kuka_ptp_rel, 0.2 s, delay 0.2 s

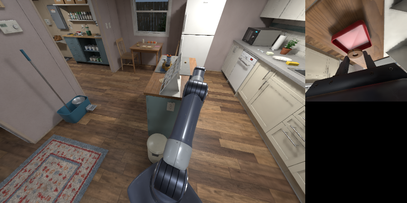R joints 56 62 31 0 52 1, 493 -635 988, 32 -47 -82, 83 56 1, 44. Torso joints 466. Base. Camera 13 107 1499, 63 -39 -67, -52 -85 0

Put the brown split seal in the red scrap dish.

GRIP(34.0)
